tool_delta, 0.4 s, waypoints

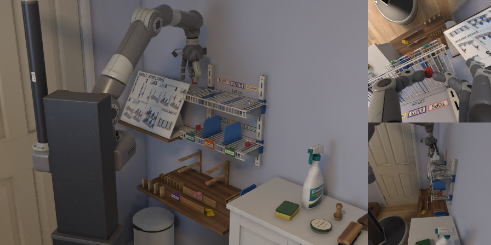R 45 554 2131, 4 100 3, -26 -1 97, 15, tips 0 -22 159, 30 95 176, 0 16 161, -30 95 176. Base. Camera 1131, 0 34 94, 100 0 0

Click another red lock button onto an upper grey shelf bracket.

R468546503500503493486t500509495i500500500m500486493r500500500 B500500500
